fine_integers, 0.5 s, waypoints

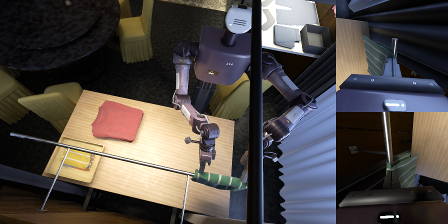R 699 -26 1325, 64 5 -76, -76 1 -64, 2. L 700 172 1324, 69 -10 -72, 72 -1 69, 2. Base. Camera 905 -188 2265, -45 -5 -89, -19 98 4
69915,-2628,132504,-18084,17853,-6047,178,69989,17161,132407,17898,17046,6166,210,0,0,0

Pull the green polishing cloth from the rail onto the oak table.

66029,-2594,135646,-16392,16052,-8105,416,66257,17233,135592,16332,15345,8045,415,8,2,0
